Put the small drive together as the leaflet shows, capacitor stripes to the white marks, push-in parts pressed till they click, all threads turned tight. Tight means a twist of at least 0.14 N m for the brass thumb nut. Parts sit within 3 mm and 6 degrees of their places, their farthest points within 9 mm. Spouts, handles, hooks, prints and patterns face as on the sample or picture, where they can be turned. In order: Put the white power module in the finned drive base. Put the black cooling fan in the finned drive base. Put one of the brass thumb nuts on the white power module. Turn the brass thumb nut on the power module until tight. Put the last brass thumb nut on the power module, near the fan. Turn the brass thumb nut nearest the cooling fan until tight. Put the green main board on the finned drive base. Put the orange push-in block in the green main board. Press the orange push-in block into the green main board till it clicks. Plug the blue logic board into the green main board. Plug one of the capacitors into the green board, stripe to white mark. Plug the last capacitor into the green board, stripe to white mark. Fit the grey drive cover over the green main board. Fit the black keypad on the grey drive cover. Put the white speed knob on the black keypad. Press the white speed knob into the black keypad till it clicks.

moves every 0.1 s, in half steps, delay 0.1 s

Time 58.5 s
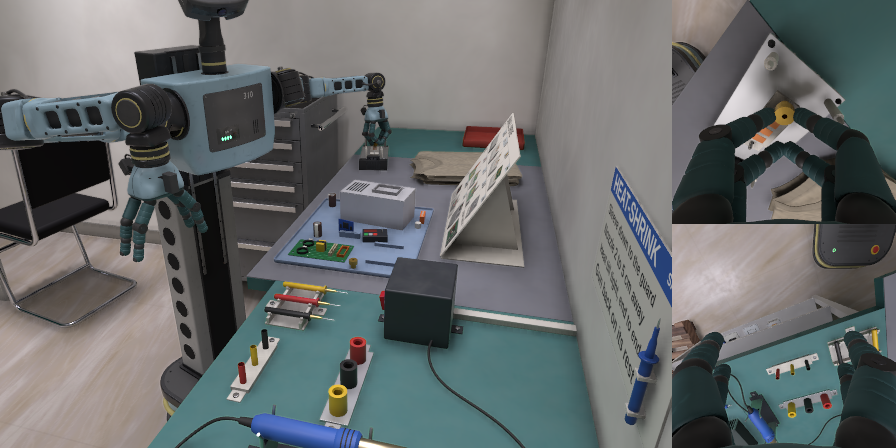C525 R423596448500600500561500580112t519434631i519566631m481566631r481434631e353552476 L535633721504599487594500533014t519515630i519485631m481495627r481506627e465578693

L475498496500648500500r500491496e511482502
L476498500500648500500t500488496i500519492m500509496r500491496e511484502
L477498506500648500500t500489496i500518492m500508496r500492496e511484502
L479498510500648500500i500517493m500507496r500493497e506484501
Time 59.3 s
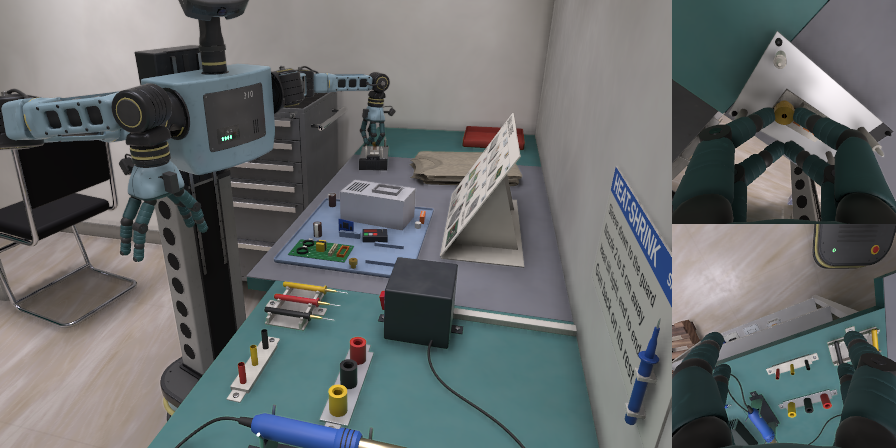C525 R423596448500600500561500580112t519434631i519566631m481566631r481434631e353552476 L530633724488599494540500409014t519516630i519485631m481494628r481507628e467573694

L496498503t500493498i500512496m500502499r500498499
Lt499494498i500511496m500501499r500499499
Lm500501500
Li500510496r500499500
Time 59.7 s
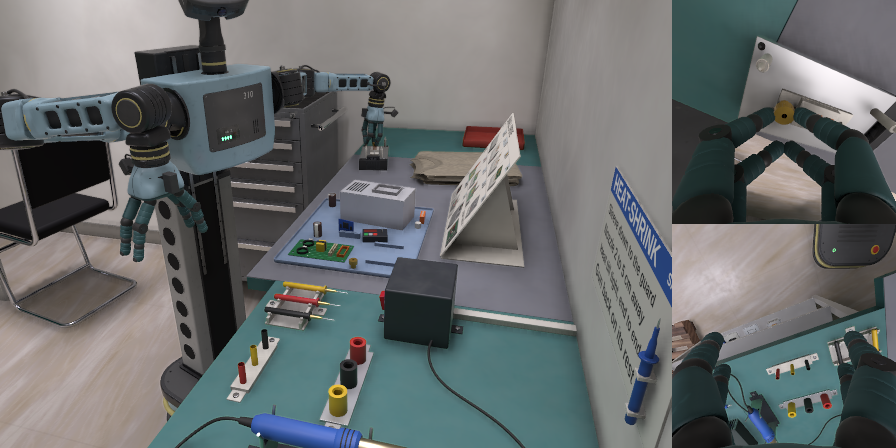C525 R423596448500600500561500580112t519434631i519566631m481566631r481434631e353552476 L529633724486599497524500403015t519516631i519485631m481493628r481507628e468572694

Lt500497499i500505498m500501500r500499500
L498494498t501500500i500501500m500501500r500499500
L499494496500476498500t501502500i500498500m500498500r500502500
L500494490500434498500t500504500i500496500m500496500r500504500
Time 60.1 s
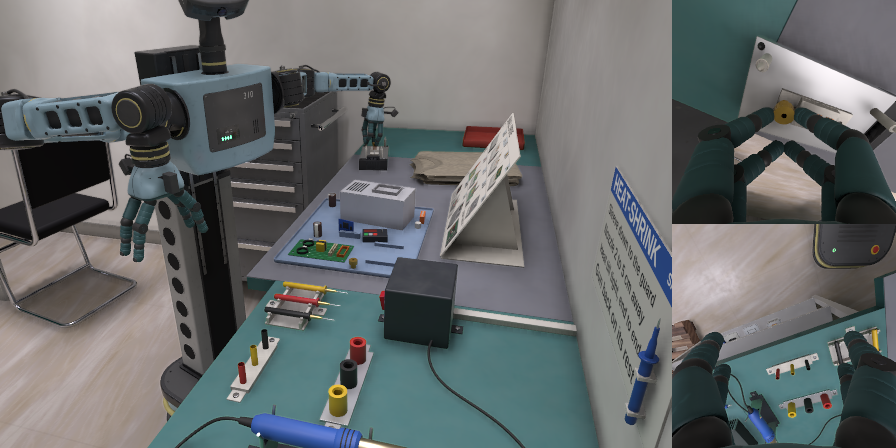C525 R423596448500600500561500580112t519434631i519566631m481566631r481434631e353552476 L529633724486599497524500403017t519517631i519483631m481493629r481507628e468572694

L504496485500394498500t500506500i500495500m500491501r500509501e494514499
L507498483500368500500m500489502r500510502e494516499
L514498485500358500500t499502500m500490502r500509502e491518497
L516500487500356500500r500506501e492516499
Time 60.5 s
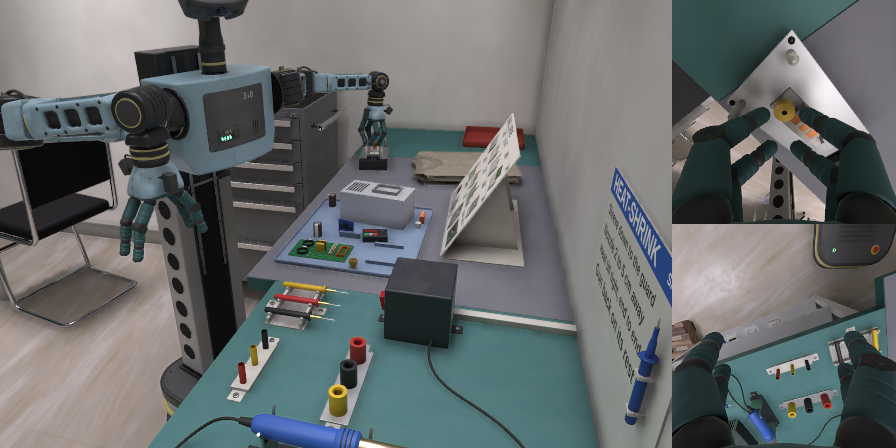C525 R423596448500600500561500580112t519434631i519566631m481566631r481434631e353552476 L530632722491599490577500437028t519522631i519478632m481483630r481517630e467574694

L521498490500354500500m500496501r500504501e489516498
L521500494500354500500e489516498
L520498501498354500500r500502501e489516498
L521500506498354500500e487516496
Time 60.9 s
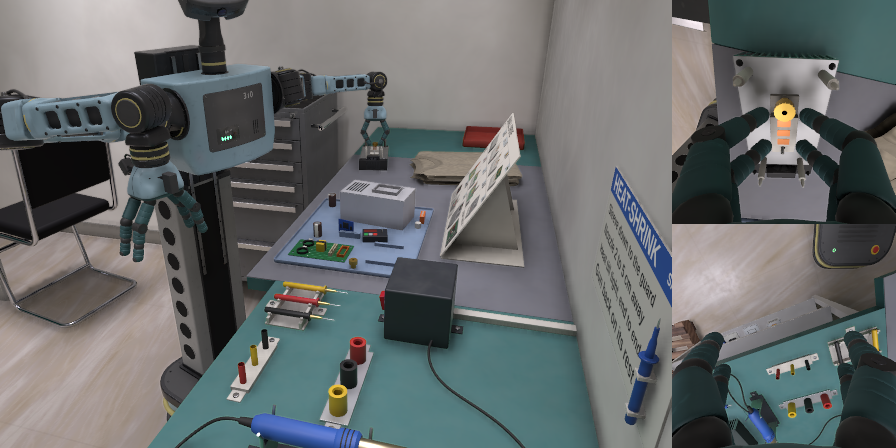C525 R423596448500600500561500580112t519434631i519566631m481566631r481434631e353552476 L534632721501599487599500511028t518522631i519478632m481479631r481521631e465577694

L518500511498354500500m500499500e487512498
L517502513500356500500e486510498
L511504514500376500500t500496500i500506499m500505500r500495500e486508498
L506504509500414500500m500505500e489508498
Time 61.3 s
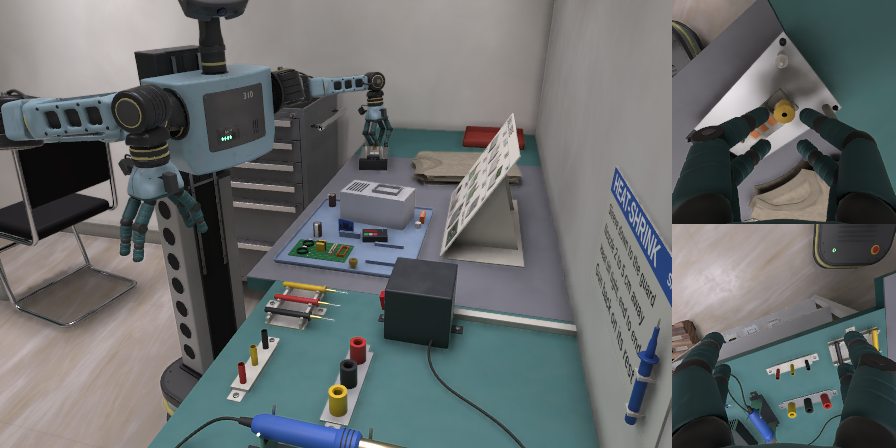C525 R423596448500600500561500580112t519434631i519566631m481566631r481434631e353552476 L537633723510599491564500577026t518521631i519479631m481479631r481521631e463578693

L501502506500452500500t500496500i500506500r500495500
Lt500496500m500504500r500496500
L498498498500516500500t500497499i500505498m500505498r500495498
L494498491500566500500t500489496i500518492m500518493r500482493
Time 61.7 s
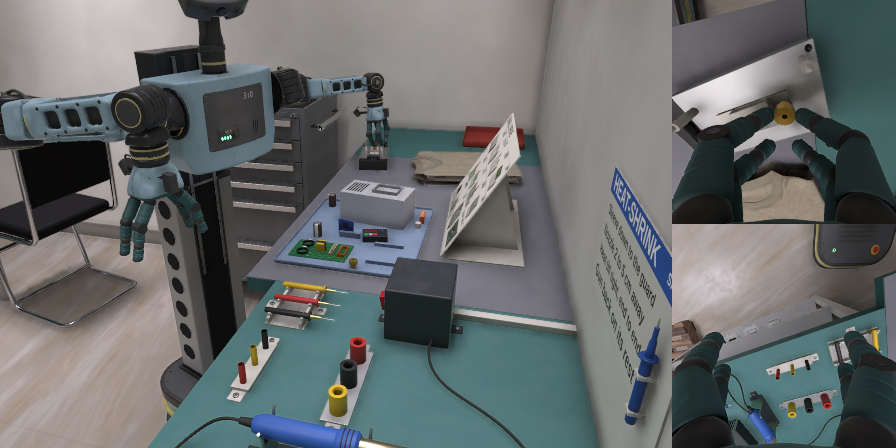C525 R423596448500600500561500580112t519434631i519566631m481566631r481434631e353552476 L537633723512599493548500588017t518517631i519484631m481485631r481515631e463579693

L490500488500610500500t500482491i500529484m500527485r500473485e510494500
L485500484500636500500t500482491i500529484r500476486e514492502
L482498487500644500500t500482493i500527487m500517491r500483491e516494501
L478498490500646500500t500484494i500526487m500515492r500485492e513488502
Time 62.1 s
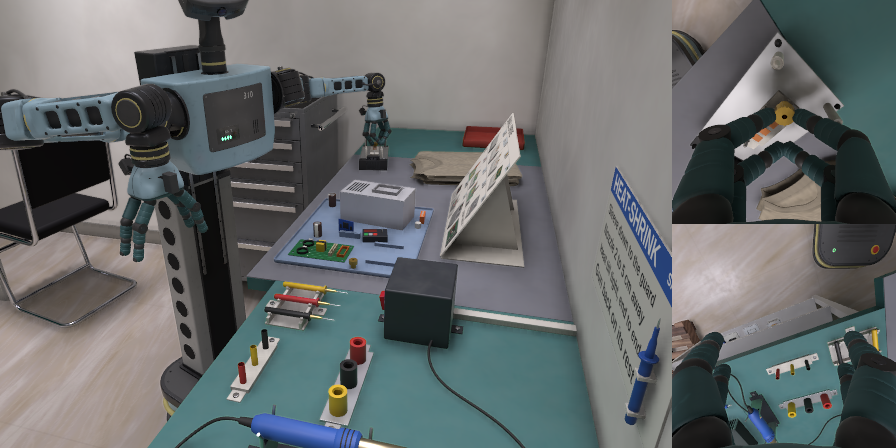C525 R423596448500600500561500580112t519434631i519566631m481566631r481434631e353552476 L536633721505599488591500542014t518515630i519486630m481495627r481505627e464578693

L477498494500648500500i500525488e513486502
L475498498500648500500t500485494i500523489m500513493r500486493e511484502
L476498504500648500500t500486495i500522490m500512494r500488494e511484502
L477498508500648500500t500487495i500520491m500511495r500489495e509484503
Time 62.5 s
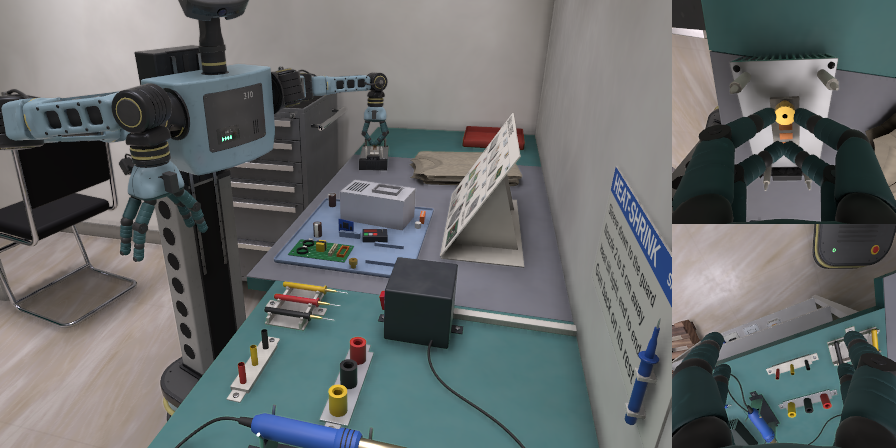C525 R423596448500600500561500580112t519434631i519566631m481566631r481434631e353552476 L532633721496599487596500474014t518516630i519486630m481495627r481505627e466576694

L480498512500648500500i500519491m500510495r500490495e504486501
L484498515500648500500t500488496i500518492m500509496r500491496e507482503
L491498516500624500500t500489496i500517493m500508496r500492496e504486501
L493498509500580500500
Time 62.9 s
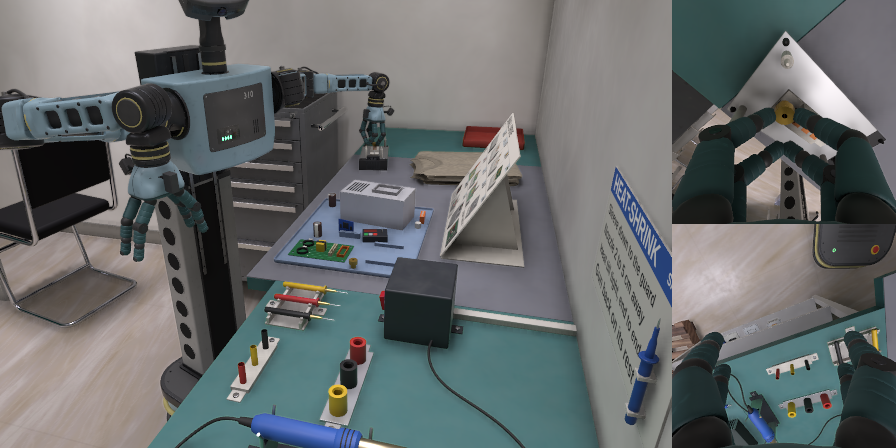C525 R423596448500600500561500580112t519434631i519566631m481566631r481434631e353552476 L530633724488599495541500409014t519516630i519485631m481494628r481506628e467573694

L497498505500540500500t500490497i500516494m500507497r500493497
Lm500506497r500494497
Lt500491497
Lt500492497i500515494m500505498r500495498
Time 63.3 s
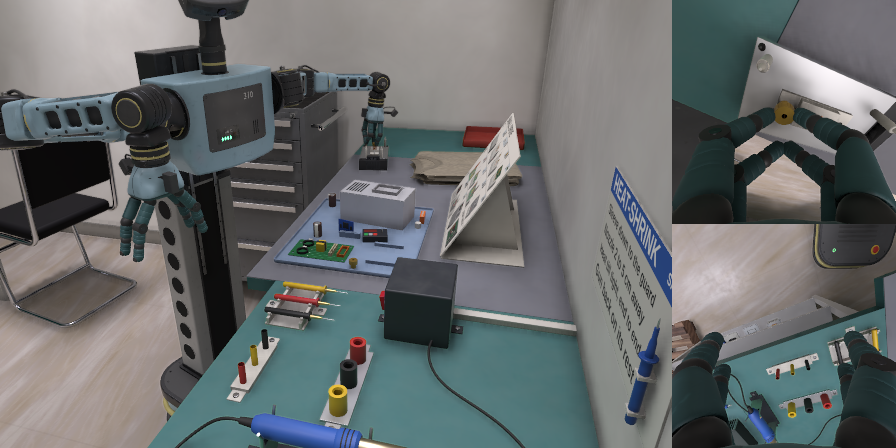C525 R423596448500600500561500580112t519434631i519566631m481566631r481434631e353552476 L529633724487599497524500403015t519516630i519485631m481494628r481506628e467572694

Lt500494498i500511496m500503499r500497499
L498496498t500498500i500504499m500501500r500499500
L498494498500492500500t500501500i500499500m500499500r500501500
L499494494500456500500t500503500i500497500m500497500r500503500
L502496487500412500500t500505500i500495500m500495500r500505500e498512498
L505496483500378500500t500506500i500495500m500490502r500510502
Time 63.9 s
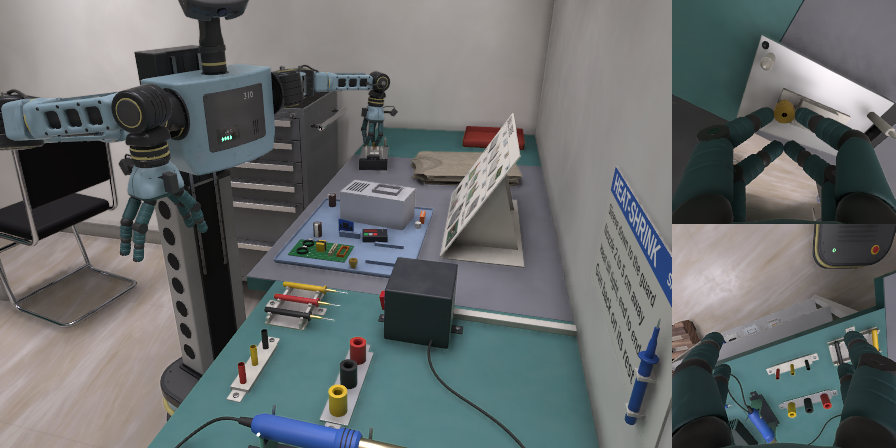C525 R423596448500600500561500580112t519434631i519566631m481566631r481434631e353552476 L529633724488599495541500409021t519519631i519482631m481491628r481509628e467572694

L511498482500362500500t500502500m500490502r500511502
L516500485500358500500m500491502r500509502e494514499
L518500489498356500500t500499500r500506501e491518497
L521500492498354500500m500496501e491520497
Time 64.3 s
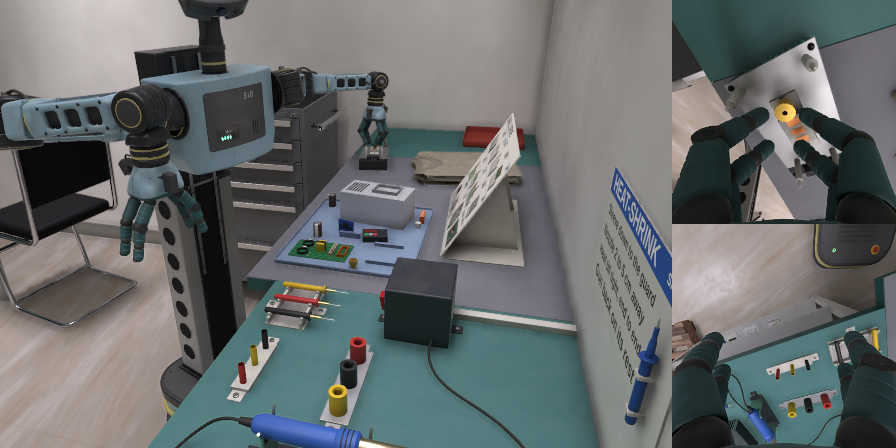C525 R423596448500600500561500580112t519434631i519566631m481566631r481434631e353552476 L532633721495599488592500462027t519521631i519478631m481481630r481519631e466575694

L520498499498354500500e489516498
L521498503500354500500e487516498
L519498507500354500500e486512498
L516502511500354500500e486512498
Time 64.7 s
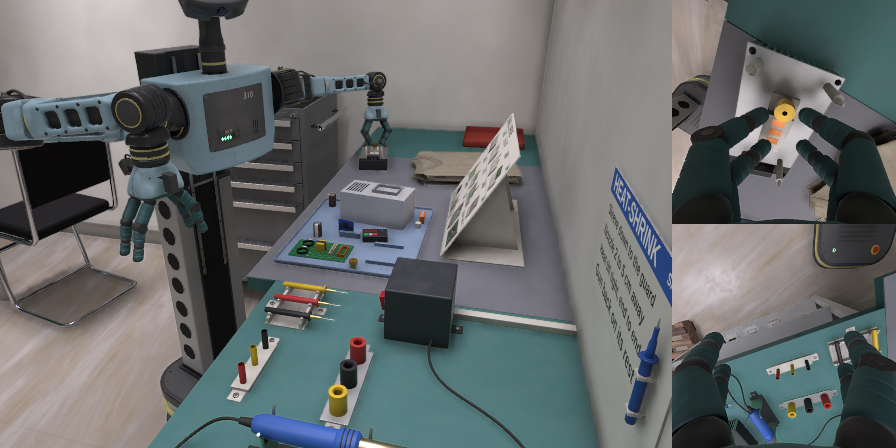C525 R423596448500600500561500580112t519434631i519566631m481566631r481434631e353552476 L535633721505599488592500539027t519521631i519478631m481479631r481521631e465577693

L515504516500362500500t500496500i500506499m500505500r500496500e487510498
L508504513500396500500e489510498
L504502510500434498500t500496500i500505500r500496500
L501500504500468498500i500502500m500501500r500498500
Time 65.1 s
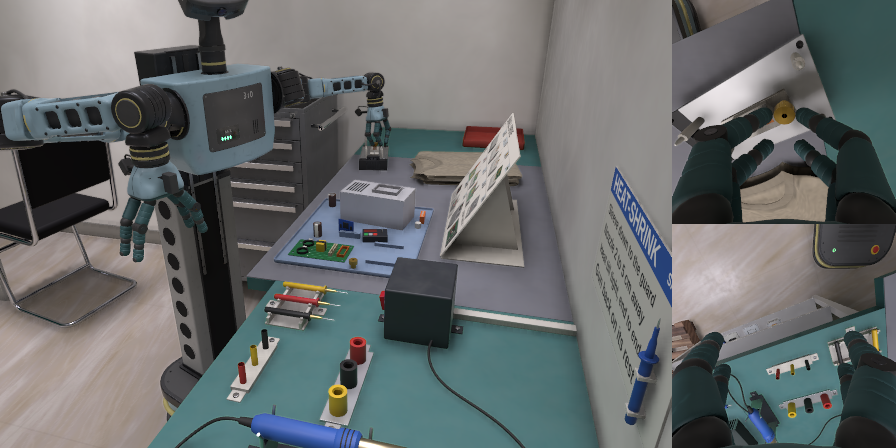C525 R423596448500600500561500580112t519434631i519566631m481566631r481434631e353552476 L537633723511599493554500584020t519518631i519482631m481482631r481518631e463579693

L498500500500494500500t500492497i500511496m500512496r500489496
L495500495500540500500t500483493i500526488m500525488r500475489
L492500489500588500500t500477488i500534480m500533480r500468481
L487498486500624500500t500480490i500530483m500521487r500479487e510490500
